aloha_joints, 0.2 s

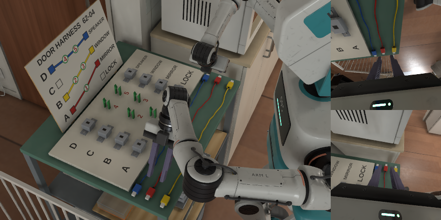R joints 117 54 -125 126 -87 110 -3, 305 -386 110, -23 -60 -77, -93 36 0, 32. L joints 95 7 -99 86 -100 107 -33, 484 91 87, 18 46 -87, -93 35 0, 32. Torso joints 322. Base. Camera 404 749 1144, 5 -66 -75, -100 -8 0
[1.666, 0.119, -1.731, 1.506, -1.751, 1.867, -0.583, 0.25, 2.049, 0.944, -2.190, 2.197, -1.512, 1.927, -0.056, 0.25, 0.322, 0.000, 0.000, 0.000]

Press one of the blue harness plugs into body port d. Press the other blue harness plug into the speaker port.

[1.667, 0.122, -1.730, 1.515, -1.749, 1.869, -0.577, 0.25, 2.051, 0.945, -2.189, 2.203, -1.510, 1.930, -0.051, 0.25, 0.322, 0.042, 0.000, -0.008]
